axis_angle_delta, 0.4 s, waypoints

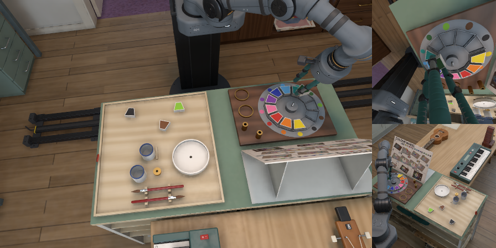R 504 329 96, -30 -14 -94, 86 40 -33, 44. Base. Camera 1062 -107 880, -50 -1 -87, 10 99 -7

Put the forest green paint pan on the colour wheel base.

position: -0.4 3.1 -2.9; rotation: 0.02 0.16 0.99 4.8; gripper: 0.5
